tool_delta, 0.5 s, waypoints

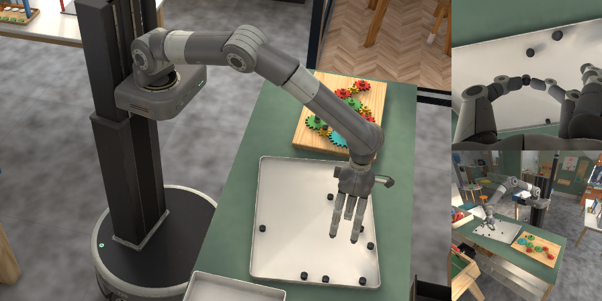R 368 1280 1138, -1 100 -4, -33 -4 -94, 12, tips 0 -19 157, 30 109 169, 0 16 160, -30 108 169. Base. Camera 1350, 0 67 74, 100 0 0

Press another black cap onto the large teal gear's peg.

R476389458500499501488t500502499i500499500m500496498r500500500 B500500500
